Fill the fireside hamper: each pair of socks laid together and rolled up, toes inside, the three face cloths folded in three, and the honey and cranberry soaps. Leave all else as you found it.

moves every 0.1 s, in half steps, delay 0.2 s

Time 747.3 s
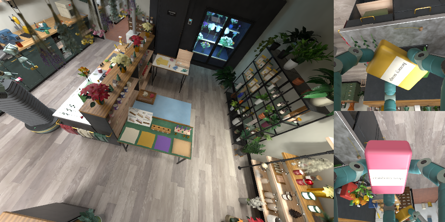C555 R056834541519589541441477577053t500463645i529516645m471516646e063823466 L068827598542589484489523597053t500536646i529485646m470484646e000797653

B519453481
B520449479
B521444478
B522441476
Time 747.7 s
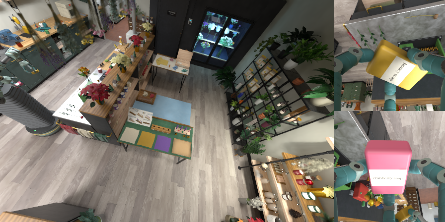C555 R068834521521589540445477580053t500463645i529516645m471516646e071823447 L083827578542589482494523597053t500536646i529485646m470484646e008797637

B523438475
B524436474
B525433473
R496498498499500498500 B526431472
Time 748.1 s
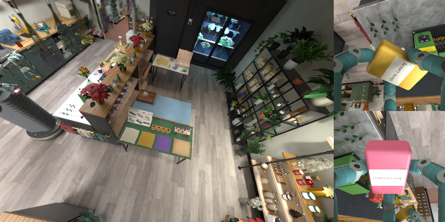C555 R084834493524589539451477584053t500463645i529516645m471516646e081823419 L102827548540589479501523597053t500536646i529485646m470484646e031797613

B526429472
B526429472
B527428471
B527428470
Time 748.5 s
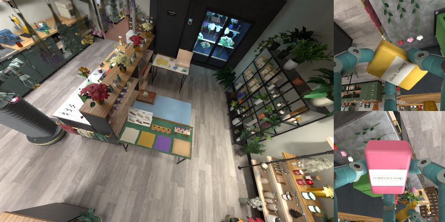C555 R099834459527589536457478588053t500463645i529516645m471516646e091823386 L122827512538589476509523597053t500536646i529485646m470484646e056797583

B527427471
B527428471
B527429472
B526430472
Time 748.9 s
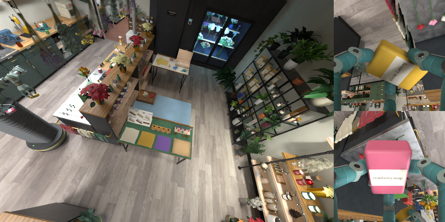C555 R112834421530589534465478591053t500463645i529516645m471516646e098823350 L139827473536589473517522596053t500536646i529485646m470484646e079797550

B525431473
B525433473
B524436474
B523439475
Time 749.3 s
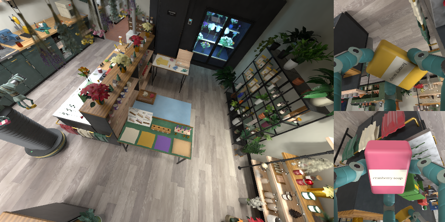C555 R122834385533589531472477593053t500463645i529516645m471516646e102823315 L153827434534589470524522594053t500536646i529485646m470484646e099797515

B522441476
B521444478
B520448479
Lt499484495i490508496m516513493 B518453481
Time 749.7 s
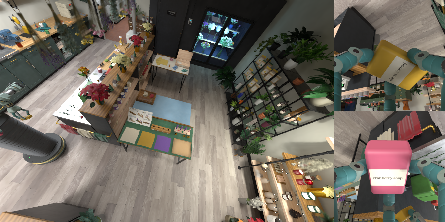C555 R128834352535589529479477595053t500463645i529516645m471516646e103823283 L162827399532589468531522592053t500536646i529485646m470484646e115797483

B517457482
B515461485
B514465486
B511470488
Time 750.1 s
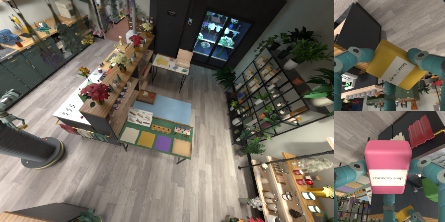C555 R131834327536589527484477596053t500463645i529516645m471516646e102823259 L168827372530589466536522591053t500536646i529485646m470484646e125797458

B510475490
B508481492
B506486494
B503491496
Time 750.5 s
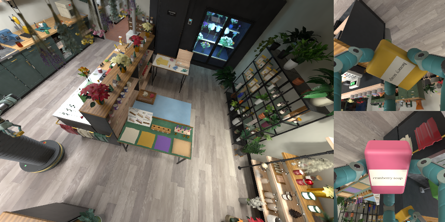C555 R132834311537589526487477597053t500463645i529516645m471516646e101823243 L170827355529589465539522589053t500536646i529485646m470484646e131797441

hold
hold
hold
hold
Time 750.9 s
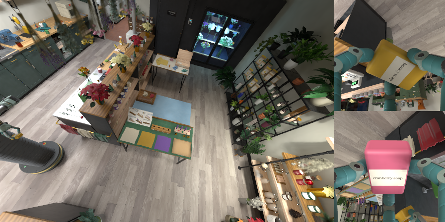C555 R132834307537589526488477597053t500463645i529516645m471516646e100823238 L171827350529589465540522589053t500536646i529485646m470484646e133797435

hold
hold
Rt501515496i487485494m509494497
Lt499484495i489506496
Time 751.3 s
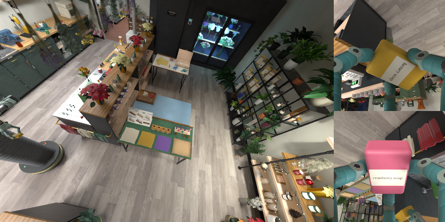C555 R132834308538589525488478597053t500463645i529516645m471516646e100823238 L171827351529589465540523589053t500536646i529485646m470484646e133797435

hold
hold
hold
hold
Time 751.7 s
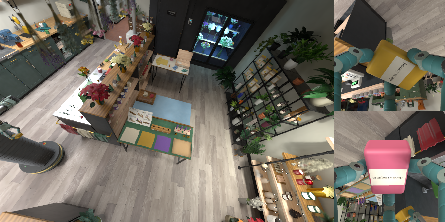C555 R132834308537589525488477597053t500463646i530515645m471516646e100823238 L171827351529589465540522589053t500536646i529484646m470484646e133797435

hold
B502500500
B504500500
B506500500
B508500500
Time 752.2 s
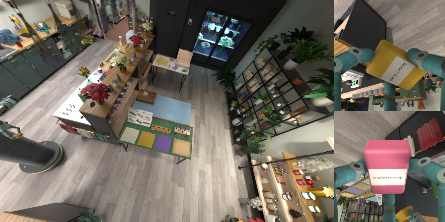C555 R132834308538589525488478597053t500463646i530515645m472516646e100823238 L171827351529589465540522589052t500536646i529484646m470484646e133797435

B510500500
B512500500
B514500500
Rt501515496i486487494m508493497 B517500500
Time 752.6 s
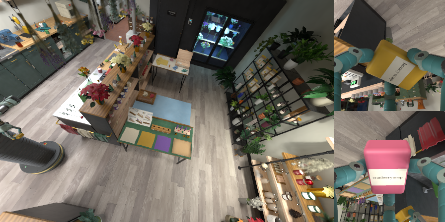C555 R135834307538589525488478597053t500463646i530515645m472516646e104823237 L174827350529589465540522589052t500536646i529484646m470484646e136797434

B519500500
B521500500
Rt501516495m508493497 B523499500
B525499500
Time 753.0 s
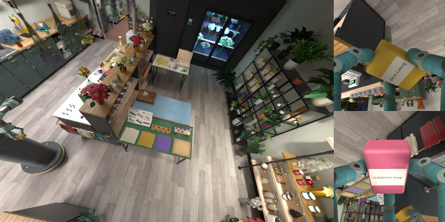C555 R142834306538589525488478597053t500463646i530515645m471516646e110823236 L180827349529589465540522589052t500536646i529484646m470484646e143797433

B526500500
B528500500
B530500500
B532500500
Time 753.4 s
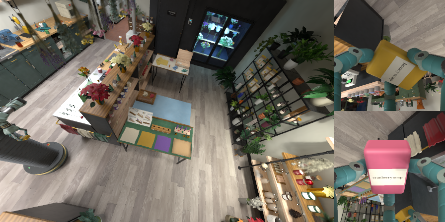C555 R152834304537589525488477597053t500463646i530515645m471516646e120823234 L190827347529589465540522589052t500536646i529484646m470484646e153797431

B534500499
B536499499
B538499500
B539500500
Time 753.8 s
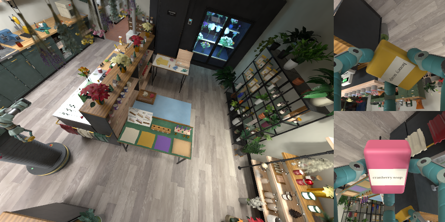C555 R164834301538589525488478597053t500463646i530515645m471516646e132823231 L203827345529589465540522589052t500536646i529484646m470484646e165797429

B541500500
B542500500
B544500500
B545500500
